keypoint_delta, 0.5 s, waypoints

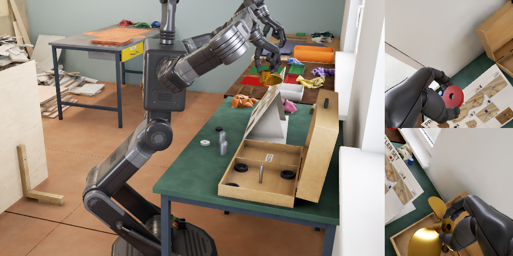R 293 386 1648, 0 100 0, 98 0 20, 29, tips 15 21 124, 23 64 125, 4 67 125, -10 43 56, -22 42 51. L 367 347 1946, -1 100 -1, -94 -1 35, 45, tips 16 -16 124, 24 -77 125, 7 -76 125, -10 -43 56, -22 -42 50. Base. Camera 1556, 1 36 93, 100 -2 0

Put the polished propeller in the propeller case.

R494496493515500503485500497t503538485i497481493m501476488r500500499l500500500 L493496492516501497488500507t502485498i499509499m499506499r500500500l500500500 B411448371
